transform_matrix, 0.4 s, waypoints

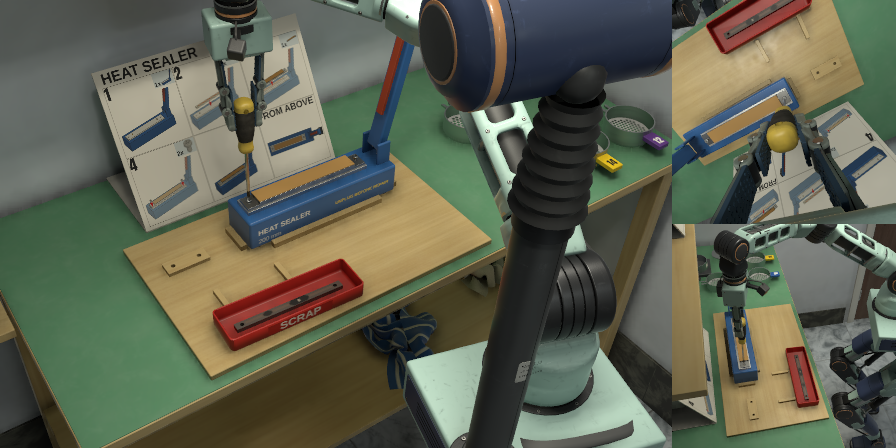R 566 270 1025, 0 0 -100, -2 100 0, 31. Camera -561 508 1806, 70 -25 -66, -32 -95 2
matrix: -1.000 -0.025 0.001 0.566 -0.025 1.000 -0.005 0.270 -0.001 -0.005 -1.000 1.025; gripper: 0.031

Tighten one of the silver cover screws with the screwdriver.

matrix: -0.993 -0.120 -0.005 0.566 -0.120 0.993 -0.004 0.270 0.005 -0.004 -1.000 1.014; gripper: 0.000
